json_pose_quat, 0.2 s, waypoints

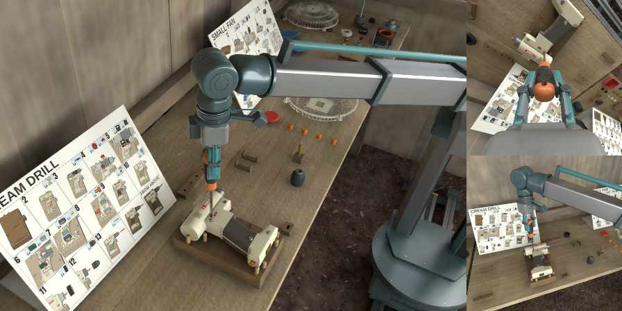R 748 -600 270, 0 0 -100, 80 60 0, 31. Base. Camera 1345 -275 920, -67 -31 -67, -46 89 5
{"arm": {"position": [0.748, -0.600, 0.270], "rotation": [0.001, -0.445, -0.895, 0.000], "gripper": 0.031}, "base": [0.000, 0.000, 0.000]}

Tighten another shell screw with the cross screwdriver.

{"arm": {"position": [0.748, -0.600, 0.263], "rotation": [0.001, -0.441, -0.897, 0.000], "gripper": 0.022}}
